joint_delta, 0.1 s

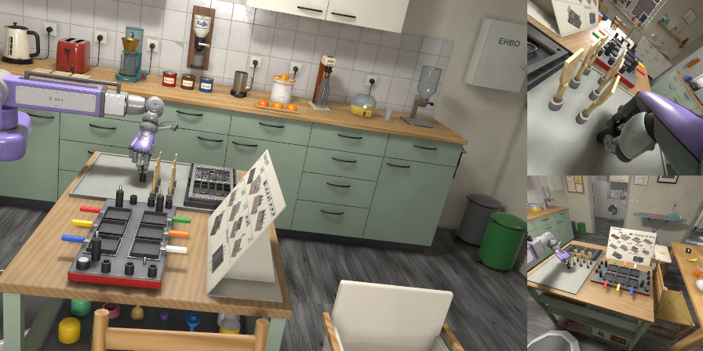R joints 7 90 51 -35 -100 104, 544 -174 916, 0 1 -100, -42 -91 -1, 14, tips 16 32 121, 24 61 122, 6 63 123, -8 30 73, -16 30 64. Torso joints 622. Base. Camera 293 -1866 1580, 36 87 -34, 93 -33 17

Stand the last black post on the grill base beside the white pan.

R500501500500499499486t501516494i499492498m500492497r500499496l501500497 B500500500
